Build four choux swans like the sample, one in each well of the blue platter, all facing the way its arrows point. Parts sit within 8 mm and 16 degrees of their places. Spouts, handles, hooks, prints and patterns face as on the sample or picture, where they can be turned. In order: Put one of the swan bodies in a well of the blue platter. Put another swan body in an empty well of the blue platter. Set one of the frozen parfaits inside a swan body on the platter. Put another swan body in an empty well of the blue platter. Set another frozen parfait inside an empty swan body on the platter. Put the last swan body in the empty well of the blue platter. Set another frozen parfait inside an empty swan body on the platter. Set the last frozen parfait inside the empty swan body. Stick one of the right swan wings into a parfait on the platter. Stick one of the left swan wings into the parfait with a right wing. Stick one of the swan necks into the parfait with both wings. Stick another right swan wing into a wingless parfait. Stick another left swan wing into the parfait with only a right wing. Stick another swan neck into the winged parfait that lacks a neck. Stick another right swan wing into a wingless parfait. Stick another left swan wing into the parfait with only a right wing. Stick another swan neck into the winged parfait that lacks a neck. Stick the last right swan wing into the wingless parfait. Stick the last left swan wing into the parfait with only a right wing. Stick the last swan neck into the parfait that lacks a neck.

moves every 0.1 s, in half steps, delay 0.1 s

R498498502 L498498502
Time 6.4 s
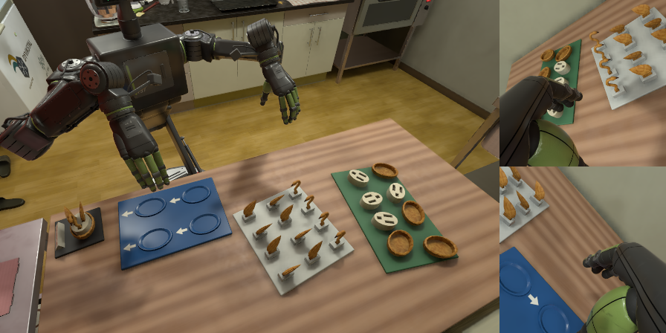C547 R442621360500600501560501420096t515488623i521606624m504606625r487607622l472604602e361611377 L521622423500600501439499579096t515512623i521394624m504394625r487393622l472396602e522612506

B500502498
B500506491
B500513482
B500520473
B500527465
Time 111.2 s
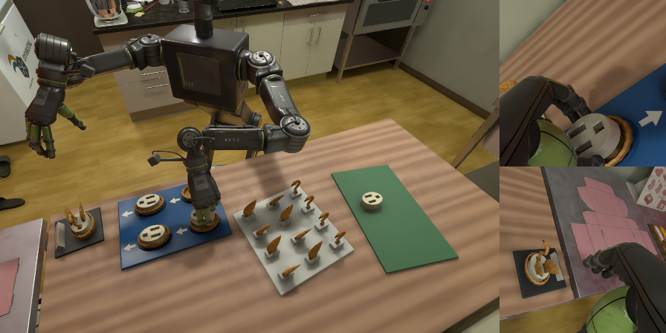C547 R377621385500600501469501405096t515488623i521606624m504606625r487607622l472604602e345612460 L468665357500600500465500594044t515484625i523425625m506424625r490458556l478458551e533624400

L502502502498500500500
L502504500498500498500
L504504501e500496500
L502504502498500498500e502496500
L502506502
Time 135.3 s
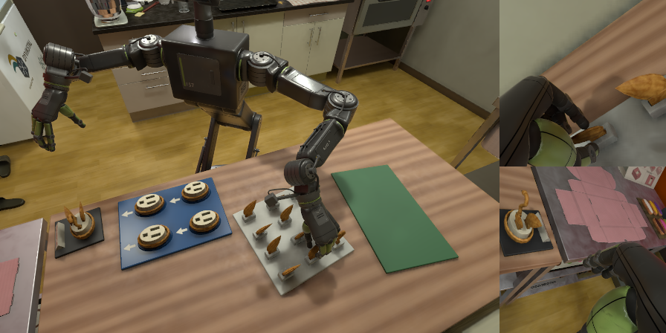C547 R361634405500600500461500408096t515488623i521606624m504606625r487607622l472604602e332620485 L546669331507599489451513586009t515470624i515436625m506456575r490460566l478461560e572618423

hold
Lt500496500i500504500
Lt500496500i500504500
Lt500496500i500504500
Lt500496500i500499500
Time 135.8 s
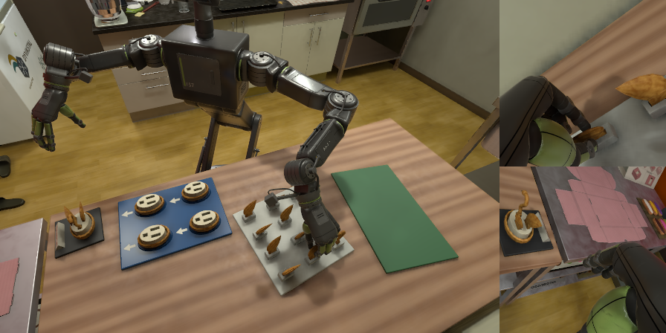C547 R361634405500600500461500408096t515488623i521606624m504606625r487607622l472604602e332620485 L546669331507599489451513586001t515465624i516441626m506456575r490460566l478461560e572618423

Lt500498499i500503499
Lt500495498i501508497m500500497r500500498l501500498
Lt501495498i502509497r500500497
Lt501494498i501508498m500500497r500500497l501500497
Li501507498m500500497r500500497
Lm500500497r500500497l500500498
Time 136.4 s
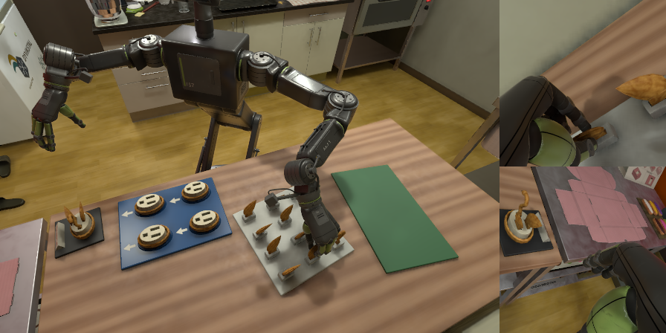C547 R361634405500600500461500408096t515488623i521606624m504606625r487607622l472604602e332620485 L546669331507599489451513586000t515464624i516443625m506456572r490460564l479461557e572618423

Lm500500497r500500497l500500498
hold
Li501506498m500500497r500499498l500499498
L500488502t500495499m500500497r500499498
L498474502t500496499i501505499
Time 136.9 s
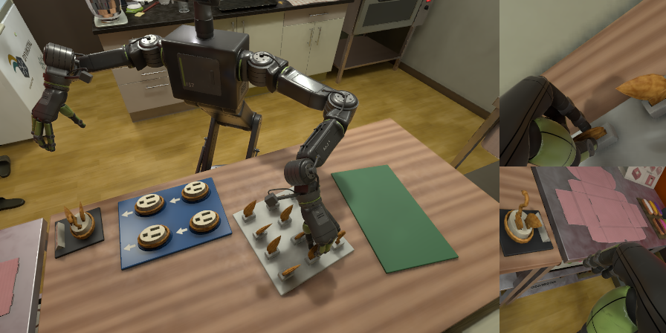C547 R361634405500600500461500408096t515488623i521606624m504606625r487607622l472604602e332620485 L546669331507599489451513586000t515464624i516443625m507456567r490460559l479460554e572618423

L495462503r500499499
L493458507i500504499m500500501r500499500
L471450513
L443440520500502500500r500500501l500500501
L413442531500504500500m500500501e480484476
